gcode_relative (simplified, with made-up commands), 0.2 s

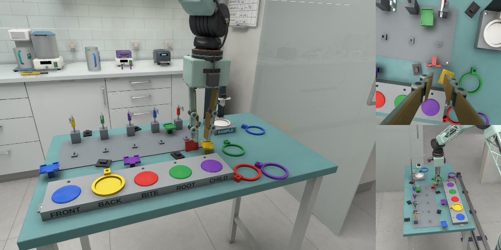R 476 -642 74, -1 3 -100, -1 -100 -3, 32. Base. Camera -153 -353 411, 85 -33 -41, -35 -94 2

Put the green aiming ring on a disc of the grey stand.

G91 G1 X10.4 Y-43.4 Z-1.8 A0.0 B-0.1 C-0.2 S31.6
